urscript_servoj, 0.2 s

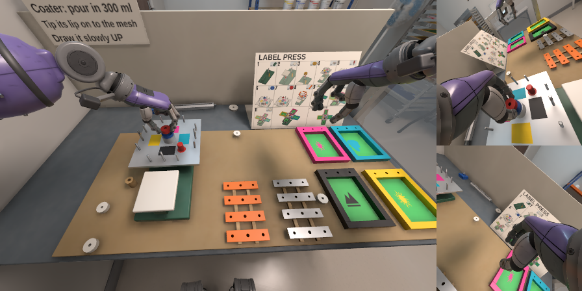R joints 69 65 -12 120 72 -91 21, 480 -301 227, -1 0 -100, 97 25 -1, 39, tips 15 20 124, 24 74 125, 6 73 125, -10 40 66. L joints 129 56 -102 103 112 -51 -30, 515 147 154, 1 0 -100, -36 93 0, 23, tips 15 -28 124, 24 -66 125, 6 -66 125, -10 -43 56. Torso joints 387. Base. Head -2 50. Camera 177 -3 462, 65 -3 -76, -4 -100 0
servoj([1.1994, 1.1358, -0.2131, 2.0920, 1.2508, -1.5826, 0.3589]) # right
rq_move(151) # right
set_thumb([0.015, 0.020, 0.124]) # right
set_index([0.024, 0.074, 0.125]) # right
set_middle([0.006, 0.073, 0.125]) # right
set_ring([-0.010, 0.040, 0.066]) # right
servoj([2.2498, 0.9760, -1.7850, 1.7902, 1.9474, -0.8901, -0.5291]) # left
rq_move(195) # left
set_thumb([0.015, -0.028, 0.124]) # left
set_index([0.024, -0.066, 0.125]) # left
set_middle([0.006, -0.066, 0.125]) # left
set_ring([-0.010, -0.043, 0.056]) # left
set_torso([0.387])
set_base([0.000, 0.000, 0.0000])
set_head([-0.0436, 0.8678])

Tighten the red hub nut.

servoj([1.2058, 1.1348, -0.2137, 2.0900, 1.2527, -1.5862, 0.3586]) # right
set_thumb([0.015, 0.019, 0.124]) # right
set_index([0.024, 0.073, 0.125]) # right
set_middle([0.006, 0.074, 0.125]) # right
set_ring([-0.010, 0.040, 0.067]) # right
servoj([2.1319, 0.8536, -1.6317, 1.5403, 2.1656, -1.2107, -1.0961]) # left
rq_move(235) # left
set_thumb([0.015, -0.042, 0.120]) # left
set_index([0.022, -0.058, 0.123]) # left
set_middle([0.006, -0.059, 0.123]) # left
set_torso([0.386])
set_head([-0.0446, 0.8678])
